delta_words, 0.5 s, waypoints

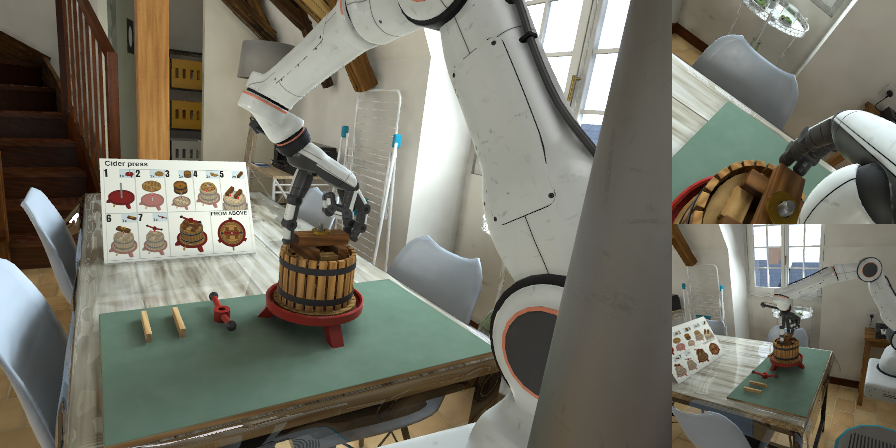R -8 253 889, 1 100 1, 89 -1 45, 122, tips 21 -5 177, 34 138 178, 9 138 178, -14 58 87, -30 55 79. Base. Camera 463, 2 25 97, 100 -9 0

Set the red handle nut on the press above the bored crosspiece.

R left 18 up 51 near 3 tipaway 0t500500500i500501500m500500500r500499506l500500505 B500500500
